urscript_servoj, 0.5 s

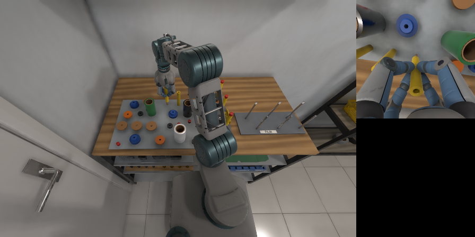R joints -17 -12 26 88 0 66 -28, 591 252 111, 0 0 -100, 54 84 0, 13, tips 0 -16 157, 16 0 157, 0 17 157, -16 0 157. Torso joints 546. Base. Head 2 55. Camera 12 166 687, 57 2 -82, 3 -100 0
servoj([-0.2955, -0.2068, 0.4564, 1.5369, 0.0042, 1.1479, -0.4967])
rq_move(234)
set_thumb([0.000, -0.016, 0.157])
set_index([0.016, 0.000, 0.157])
set_middle([0.000, 0.017, 0.157])
set_ring([-0.016, 0.000, 0.157])
set_torso([0.546])
set_base([0.000, 0.000, 0.0000])
set_head([0.0334, 0.9603])

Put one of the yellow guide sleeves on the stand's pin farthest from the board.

servoj([-0.2310, -0.1706, 0.2519, 1.4963, -0.0074, 1.3959, -0.5124])
rq_move(255)
set_thumb([0.000, -0.007, 0.152])
set_index([0.002, 0.000, 0.150])
set_middle([0.000, 0.002, 0.149])
set_ring([-0.002, 0.000, 0.149])
set_base([0.000, 0.000, -0.0001])
